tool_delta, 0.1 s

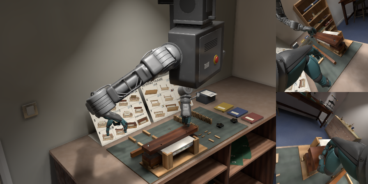R 252 917 1602, 0 100 0, -13 0 -99, 9, tips 17 30 107, 18 64 108, 6 45 64, -10 42 57. L -177 858 1470, 0 100 0, -95 0 -30, 87, tips 15 4 124, 23 -97 126, 6 -98 125, -10 -40 66. Base. Camera 1059, -2 39 92, 100 6 0

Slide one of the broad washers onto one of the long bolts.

R500500504500500500491t500503499i501496499m500500500r500500500 L500500500500500500499t500500500i500500500m500500500r500500500 B500500500
